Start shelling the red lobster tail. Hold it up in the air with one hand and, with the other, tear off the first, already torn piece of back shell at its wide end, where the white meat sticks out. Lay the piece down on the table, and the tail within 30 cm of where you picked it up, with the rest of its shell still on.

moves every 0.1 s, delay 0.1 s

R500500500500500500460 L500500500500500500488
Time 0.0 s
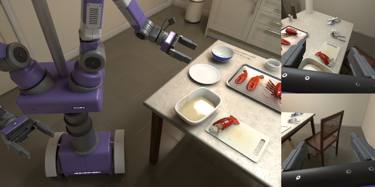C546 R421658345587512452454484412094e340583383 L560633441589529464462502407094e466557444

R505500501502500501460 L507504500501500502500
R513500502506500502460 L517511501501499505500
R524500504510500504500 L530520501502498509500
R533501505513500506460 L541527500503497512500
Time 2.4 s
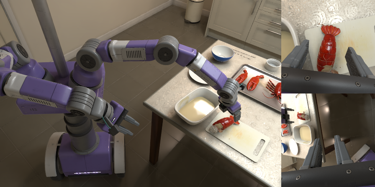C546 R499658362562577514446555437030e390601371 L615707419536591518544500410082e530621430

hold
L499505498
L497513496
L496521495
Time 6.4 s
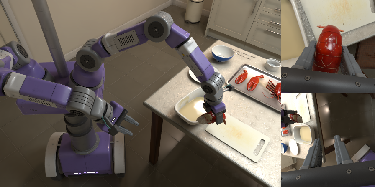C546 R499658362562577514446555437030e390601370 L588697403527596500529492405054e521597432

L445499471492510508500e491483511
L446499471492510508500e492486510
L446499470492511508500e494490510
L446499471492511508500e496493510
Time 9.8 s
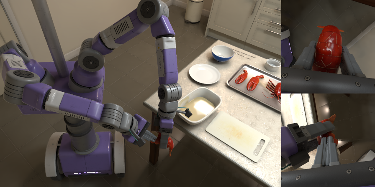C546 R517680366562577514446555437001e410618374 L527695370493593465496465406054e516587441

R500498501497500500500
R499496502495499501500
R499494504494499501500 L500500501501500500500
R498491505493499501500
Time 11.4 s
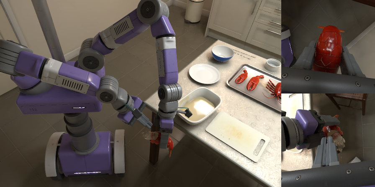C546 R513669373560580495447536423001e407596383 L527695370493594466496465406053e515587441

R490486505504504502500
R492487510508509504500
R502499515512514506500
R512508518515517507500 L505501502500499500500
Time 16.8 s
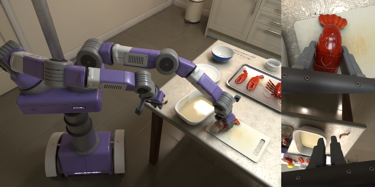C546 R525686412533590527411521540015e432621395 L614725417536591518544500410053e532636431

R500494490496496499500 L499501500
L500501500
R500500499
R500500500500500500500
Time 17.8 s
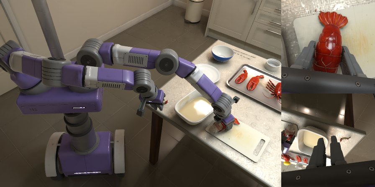C546 R525683408534591524409525533015e431620395 L613726417536592518544501410063e532636431

hold
L500492500
L500479500
L499466499
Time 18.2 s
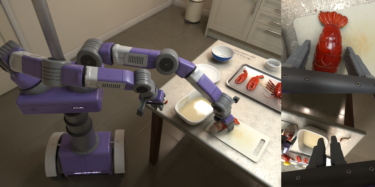C546 R525683408534591524409525533015e431620395 L613725417536591518544500410076e532635431

L495458498
L491457496
L488462494
L489469494
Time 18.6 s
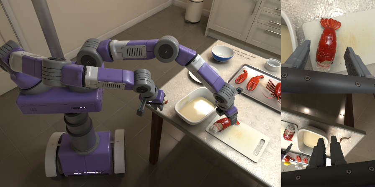C546 R525683408534591524409525533015e431620395 L612708416537591518544500410076e530619433

L491475495
L493483497
hold
L500499500
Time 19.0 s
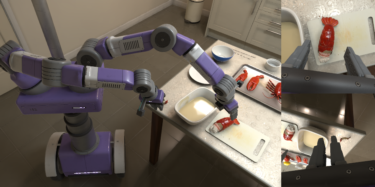C546 R525683408534591524409525533015e431620395 L607697414536591518544500410076e527608434

hold
hold
R500500500
hold
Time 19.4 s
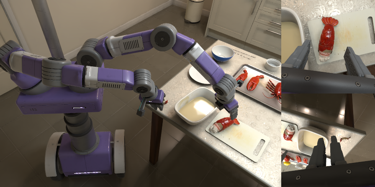C546 R525683408534591524409525533015e431620395 L607696414536591518544500410076e527608434

hold
hold
hold
hold
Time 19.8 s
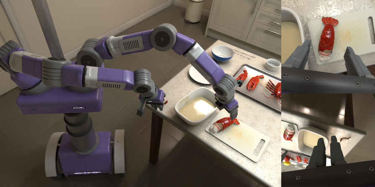C546 R525683408534591524409525533015e431620395 L607696414536591518544500410076e527608434

hold
hold
hold
hold
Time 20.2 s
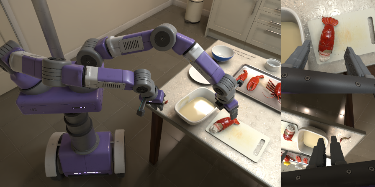C546 R525683408534591524409525533015e431620395 L607696414536591518544500410076e527608434

done
